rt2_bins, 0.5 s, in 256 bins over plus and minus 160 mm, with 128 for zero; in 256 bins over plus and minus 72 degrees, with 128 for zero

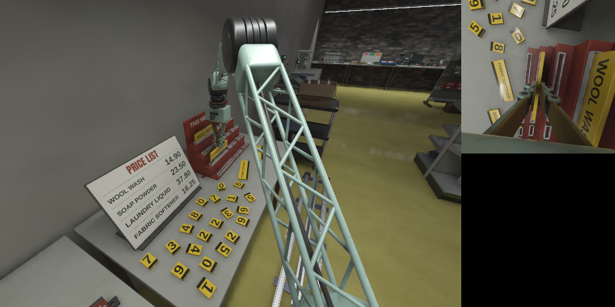R 959 -131 161, -1 1 -100, 77 64 0, 9. Base. Head -23 32. Camera 62 175 689, 78 -33 -53, -39 -92 0

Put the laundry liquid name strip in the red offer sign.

0 128 128 125 128 128 128 243 128 128 128 128 128
